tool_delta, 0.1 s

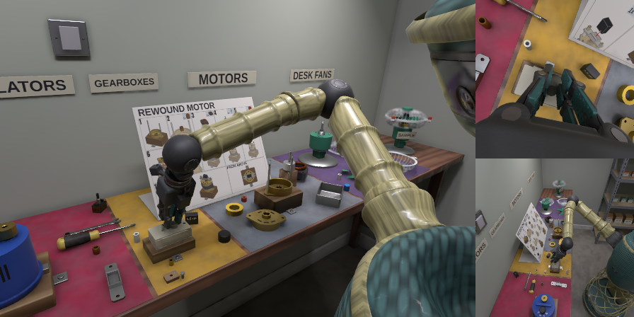R -174 428 673, -24 91 34, 76 -4 65, 19. Camera 518, 1 35 93, 100 -2 0

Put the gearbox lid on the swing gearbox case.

R500500500500500500510
